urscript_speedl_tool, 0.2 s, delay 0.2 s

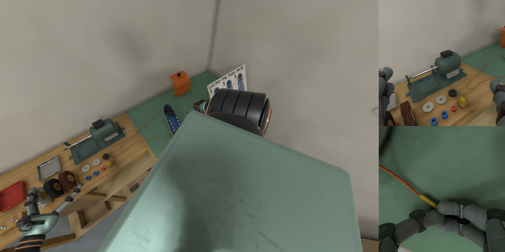R 57 848 541, -6 100 -3, 39 5 92, 0, tips 0 -6 129, 12 4 130, -12 3 130. L -537 574 59, -20 19 96, 97 20 16, 126, tips 0 75 145, 12 -74 147, -12 -74 147. Base. Head -62 57. Camera 1649, 0 84 54, 100 0 0

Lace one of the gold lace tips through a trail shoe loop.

speedl(in_tool([0.000, 0.000, 0.000, 0.00, 0.00, 0.00]), a=5) # right
rq_move(233) # right
set_thumb([0.000, -0.031, 0.005]) # right
set_index([0.000, 0.031, 0.005]) # right
set_middle([0.000, 0.032, 0.005]) # right
speedl(in_tool([0.000, 0.000, 0.000, 0.00, 0.00, 0.00]), a=5) # left
rq_move(0) # left
set_thumb([0.000, 0.000, 0.000]) # left
set_index([0.000, 0.000, 0.000]) # left
set_middle([0.000, 0.000, 0.000]) # left
set_base([0.000, 0.000, 0.00])
set_head([0.00, 0.00])
